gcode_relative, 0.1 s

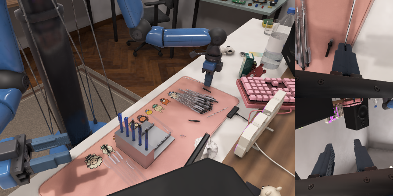R 465 -297 986, 50 87 0, -87 50 1, 40. L 472 410 776, 3 -2 -100, -14 99 -3, 2. Base. Camera 792 -404 1375, -50 58 -64, 76 65 1

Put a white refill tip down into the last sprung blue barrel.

T2 G91 G1 X0.5 Y-17.4 Z12.1 A-2.2 B-3.2 C-4.2 S0.0
